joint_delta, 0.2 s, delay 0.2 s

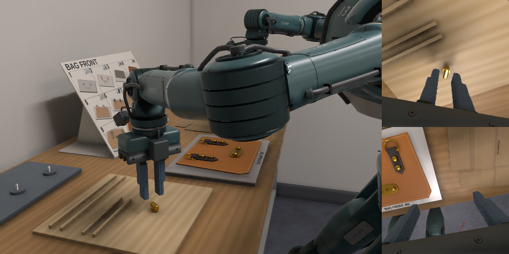R joints 92 71 -85 130 -85 95 -121, 338 -270 167, 0 0 -100, 0 -100 0, 92. L joints 77 53 -87 101 81 -85 11, 458 254 53, -1 1 -100, -61 -79 0, 22. Torso joints 366. Base. Camera 188 841 371, 29 -91 -28, -95 -30 -1

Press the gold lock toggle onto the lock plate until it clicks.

L494499497500493506500500 B500500500
